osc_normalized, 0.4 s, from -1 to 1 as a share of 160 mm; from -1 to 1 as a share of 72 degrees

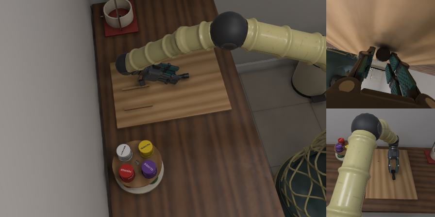R 619 -621 46, -80 20 -57, -24 -97 0, 37. Base. Camera 974 215 1341, -16 -47 -87, -91 41 -5

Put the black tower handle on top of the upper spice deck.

[0.000, 0.005, 0.016, -0.007, -0.018, 0.000, 0.73, 0.000, 0.000, 0.000]
